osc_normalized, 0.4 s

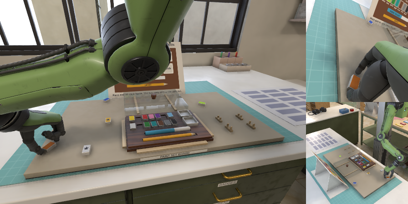R 339 -541 38, 4 -6 -100, -59 -81 3, 22, tips 15 21 124, 15 73 125, 7 43 74, -10 40 66. Camera 167 -132 337, -29 -85 -44, -95 32 1

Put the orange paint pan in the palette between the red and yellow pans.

[-0.006, -0.004, -0.001, 0.000, 0.000, 0.000, 1.00, 0.007, 0.055, -0.011, 0.006, -0.064, -0.011, 0.000, 0.000, -0.019, 0.000, 0.001, -0.023]
